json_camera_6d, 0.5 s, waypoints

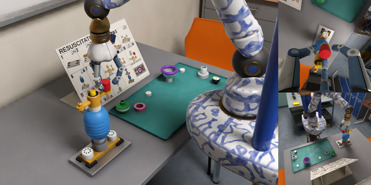R -112 -36 1072, 3 83 55, 68 39 -62, 44, tips 0 -30 146, 26 15 147, -26 15 147. Base. Camera 833, -3 -83 -55
{"arm": {"position": [-0.112, -0.036, 1.072], "rotation": [0.734, -0.393, 0.554, 0.679, 0.389, -0.623], "gripper": 0.044, "thumb": [0.000, -0.030, 0.146], "index": [0.026, 0.015, 0.147], "middle": [-0.026, 0.015, 0.147]}, "base": [0.000, 0.000, 0.000]}

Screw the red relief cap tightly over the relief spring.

{"arm": {"position": [-0.111, -0.037, 1.072], "rotation": [0.272, -0.536, 0.800, 0.962, 0.125, -0.243], "gripper": 0.044, "thumb": [0.000, -0.029, 0.146], "index": [0.026, 0.015, 0.147], "middle": [-0.026, 0.015, 0.147]}, "base": [0.000, 0.000, 0.000]}
